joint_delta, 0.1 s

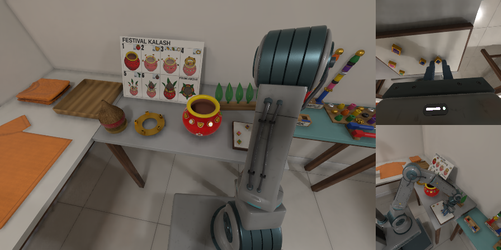R joints -7 26 -36 109 5 73 -26, 397 -163 34, -43 4 -90, -11 -99 1, 18. Torso joints 311. Base. Camera 0 155 557, 64 4 -77, 6 -100 0

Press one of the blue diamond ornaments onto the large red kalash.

R500497500497499506498494 B500500500
